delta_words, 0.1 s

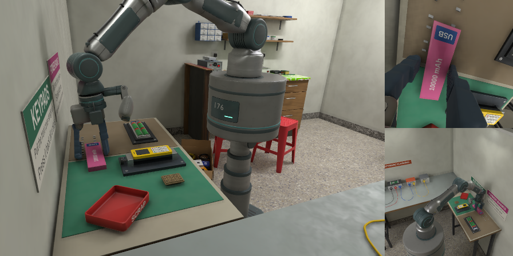R -258 333 696, 10 99 4, 90 -11 41, 60. Base. Camera 351, 1 34 94, 100 -3 0

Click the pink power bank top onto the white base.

R left 1 down 2 near 1 tipaway 0 B500500500
